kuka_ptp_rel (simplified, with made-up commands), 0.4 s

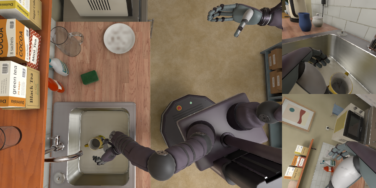R joints -13 -3 -2 101 66 52 19, 499 -18 1352, -15 98 12, 92 19 -34, 114, tips 15 -24 137, 21 109 141, 4 109 141, -13 110 136, -28 111 118. L joints 60 14 -1 121 56 -38 19, 229 719 861, 45 46 -77, 72 -70 1, 105, tips 15 18 139, 21 -102 140, 4 -102 141, -13 -102 136, -28 -105 120. Torso joints 499. Camera 319 402 2048, 9 -4 -100, -40 -92 0

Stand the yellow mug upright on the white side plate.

L: PTP_REL {A1 2.50, A2 5.58, A3 2.92, A4 -2.30, A5 -3.03, A6 -2.57, A7 3.43}
L: GRIP(98.5)
L: SET_thumb({thumb_x 0.0, thumb_y -5.0, thumb_z 0.3})
L: SET_index({index_x 0.0, index_y 5.8, index_z 0.0})
L: SET_middle({middle_x 0.4, middle_y 4.7, middle_z 0.6})
L: SET_ring({ring_x 0.0, ring_y 5.2, ring_z 0.0})
L: SET_little({little_x 0.0, little_y 6.0, little_z 0.0})
